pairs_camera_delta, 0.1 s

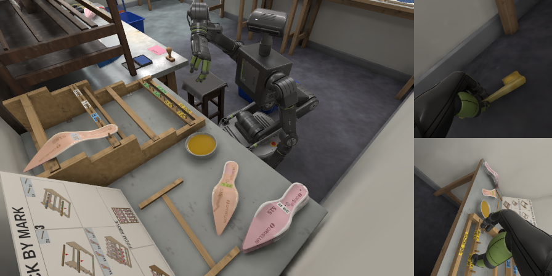R -43 -256 818, -38 75 54, 45 66 -59, 59, tips 13 10 125, 21 84 126, 4 85 126, -10 40 66, -21 39 60. L 387 448 1395, -10 76 64, -36 -62 69, 3, tips 16 -42 125, 21 -60 127, 4 -60 126, -13 -59 123, -28 -65 110. Base. Camera 1387, -1 -67 -75

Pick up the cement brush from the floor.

R: position x=+0 y=+0 z=+0 rotation rx=+0.0 ry=+0.1 rz=+0.0 grip=-1 thumb thumb_x=+0 thumb_y=+0 thumb_z=+0 index index_x=+0 index_y=+0 index_z=+0 middle middle_x=+1 middle_y=+1 middle_z=+0 ring ring_x=+0 ring_y=+0 ring_z=-1 little little_x=+0 little_y=+0 little_z=+0 | L: position x=-1 y=-26 z=-29 rotation rx=+0.0 ry=+0.0 rz=+0.2 grip=-3 thumb thumb_x=-1 thumb_y=-13 thumb_z=-5 index index_x=-1 index_y=+9 index_z=-2 middle middle_x=+0 middle_y=+2 middle_z=-1 ring ring_x=+0 ring_y=+1 ring_z=-1 little little_x=+0 little_y=+0 little_z=+0 | base forward=+0 left=+0 turn_left=+0.0
